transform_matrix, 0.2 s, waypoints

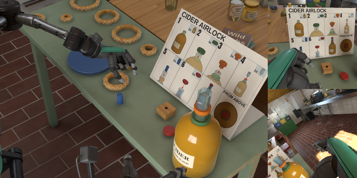R 481 -376 383, 51 74 -44, 82 -57 0, 96, tips 15 -12 123, 21 106 124, 4 106 125, -13 107 122, -28 104 102. L 571 144 169, 31 -54 -78, -88 -48 -2, 26, tips 15 -18 125, 15 -76 126, 6 -43 75, -10 -40 66, -21 -39 59. Camera 306 -824 1061, 20 69 -69, 96 -29 0
right matrix: 0.250 0.824 0.509 0.481 0.363 -0.567 0.739 -0.376 0.898 0.000 -0.440 0.383; gripper: 0.096; thumb: 0.015 -0.012 0.123; index: 0.021 0.106 0.124; middle: 0.004 0.106 0.125; ring: -0.013 0.107 0.122; little: -0.028 0.104 0.102
left matrix: 0.365 -0.877 0.311 0.571 -0.689 -0.479 -0.543 0.144 0.626 -0.016 -0.780 0.169; gripper: 0.026; thumb: 0.015 -0.018 0.125; index: 0.015 -0.076 0.126; middle: 0.006 -0.043 0.075; ring: -0.010 -0.040 0.066; little: -0.021 -0.039 0.059

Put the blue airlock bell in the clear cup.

right matrix: 0.250 0.823 0.510 0.481 0.363 -0.568 0.739 -0.377 0.897 0.001 -0.441 0.383
left matrix: 0.377 -0.873 0.309 0.549 -0.688 -0.487 -0.538 0.187 0.621 -0.010 -0.784 0.144; gripper: 0.027; ring: -0.010 -0.040 0.067
